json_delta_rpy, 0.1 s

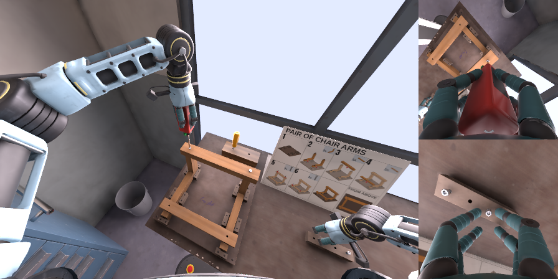R 228 -436 38, 0 0 -100, -6 100 0, 21, tips 19 -19 131, 19 19 131, -19 18 131, -19 -19 131. L 507 78 374, 1 1 -100, 93 36 1, 17, tips 19 16 130, 19 -17 130, -19 -18 130, -19 18 130. Base. Head 0 49. Camera 131 -2 707, 66 0 -75, 0 -100 0

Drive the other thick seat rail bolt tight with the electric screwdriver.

{"right": {"position": {"x": 0.3, "y": 0.1, "z": -0.1}}, "left": {"position": {"x": -2.2, "y": -4.4, "z": 7.6}, "grip": 0.02}}
